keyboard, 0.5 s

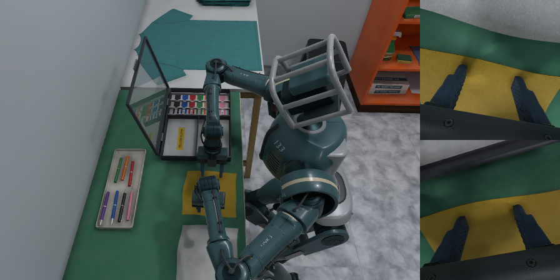R 8 1133 824, -2 98 -17, 100 1 -6, 60. L -3 1133 664, 1 98 17, -100 0 8, 60. Base. Camera 1148, 0 75 66, 100 0 0

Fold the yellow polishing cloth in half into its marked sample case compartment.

R> r1 x17 L> x13
